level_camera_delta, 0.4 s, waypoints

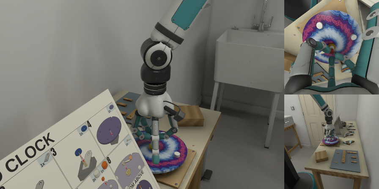R 37 448 644, 0 100 0, -95 0 31, 19, tips 0 -18 133, 112 -36 130, 10 14 133, -10 14 133, -112 -36 130. Base. Camera 524, 0 43 90, 100 -1 0

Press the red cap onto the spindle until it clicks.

R500491500500501500500t500500500i500499500m500500500r500500500l499500500 B500501500
